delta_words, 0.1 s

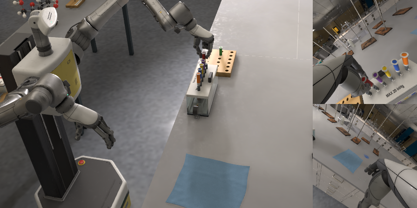R -290 880 973, 0 100 0, 96 0 -29, 104, tips 9 -10 133, 25 112 135, 7 113 135, -11 113 131. L 133 969 1589, 0 100 0, -96 0 28, 3, tips 16 -36 134, 18 -62 136, 7 -49 68, -11 -47 60. Base. Camera 1184, -6 61 79, 100 9 0

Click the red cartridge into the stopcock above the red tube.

R right 0 L right 1 down 4 away 1 close 3t502483495i502517494m500500500r500500500 B500500500
